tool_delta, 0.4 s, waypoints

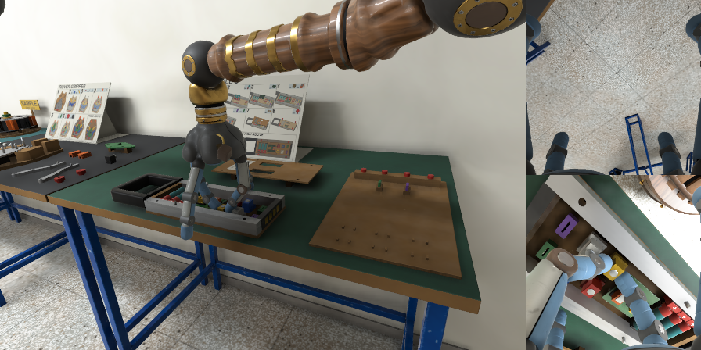R -102 281 574, 1 100 -1, -89 1 46, 12, tips 0 -16 178, 116 0 177, 0 16 177, -115 0 177. L -1096 90 810, 0 100 0, 91 0 -42, 195, tips 0 110 179, 110 0 179, 0 -110 179, -110 0 179. Base. Camera 306, -2 35 93, 100 6 0

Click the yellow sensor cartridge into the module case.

R500501500500500500501t500499499i500500500m500501500r500500499 L499500500 B500500500
